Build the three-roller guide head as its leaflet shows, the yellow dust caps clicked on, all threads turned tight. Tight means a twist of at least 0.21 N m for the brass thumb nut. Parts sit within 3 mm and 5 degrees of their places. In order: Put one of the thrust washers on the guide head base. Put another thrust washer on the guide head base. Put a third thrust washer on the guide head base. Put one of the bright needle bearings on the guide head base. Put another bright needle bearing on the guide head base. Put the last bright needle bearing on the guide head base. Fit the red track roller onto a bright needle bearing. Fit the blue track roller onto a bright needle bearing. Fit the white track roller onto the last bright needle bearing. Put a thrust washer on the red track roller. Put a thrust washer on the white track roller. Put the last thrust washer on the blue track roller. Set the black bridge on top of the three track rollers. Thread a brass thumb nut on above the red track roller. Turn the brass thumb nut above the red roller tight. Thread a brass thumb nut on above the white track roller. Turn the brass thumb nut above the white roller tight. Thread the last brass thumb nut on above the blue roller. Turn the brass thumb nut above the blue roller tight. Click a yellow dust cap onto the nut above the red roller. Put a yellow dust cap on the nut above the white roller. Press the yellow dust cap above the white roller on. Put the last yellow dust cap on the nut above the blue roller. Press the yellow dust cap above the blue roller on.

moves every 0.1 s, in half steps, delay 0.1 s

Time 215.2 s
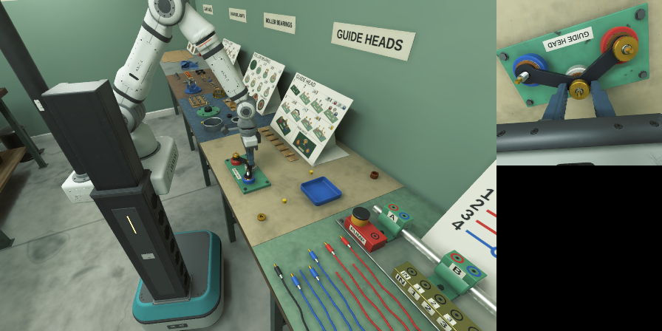C535 R490641457501600500475500597033e440503458

R500500500498390501500
R498500501501388502500
R500500500501388502500
R500500500500388500500
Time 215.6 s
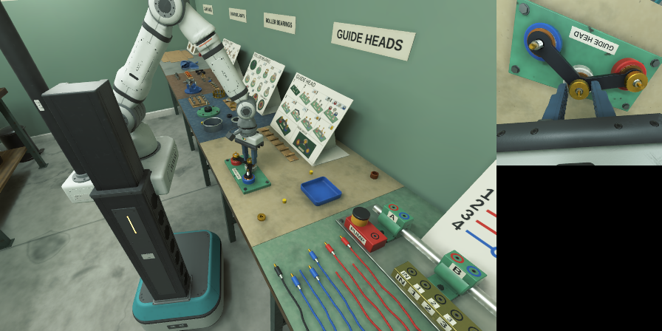C535 R490641457500600500412500548033e440503458

R500500500500386500500
R500500500500386500500
R500500500500388500500
R500500500498388501500
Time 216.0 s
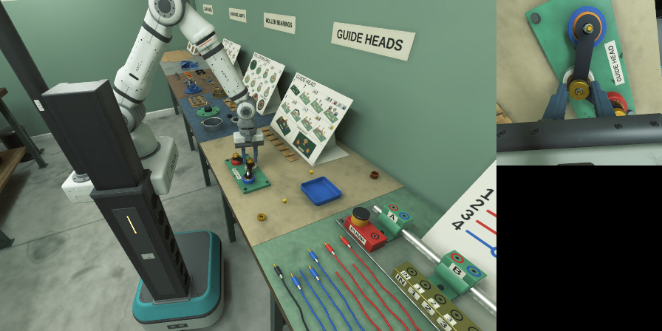C535 R490641457501600500406501467033e440503458

R500498500498388501500
R500498500501388502500
R500500500501388502500
R500500500500388500500
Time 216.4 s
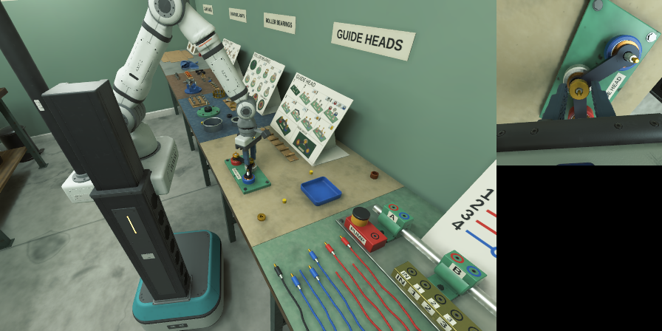C535 R490641457500600500460500408033e440503458

R501500502500388500500
R500500500500388500500
R500500500498388501500
R500500500498388501500
